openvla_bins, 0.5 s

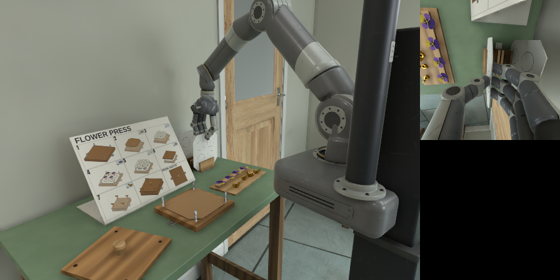R -21 -25 1254, -5 94 34, -77 -25 59, 0, tips 0 -11 175, 30 9 177, 0 9 177, -30 8 179. Base. Camera 1279, -3 -96 -27

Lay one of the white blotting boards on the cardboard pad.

127 87 112 127 122 130 0 128 128 128 128 128 128 128 128 128 128 128 128 128 128 128
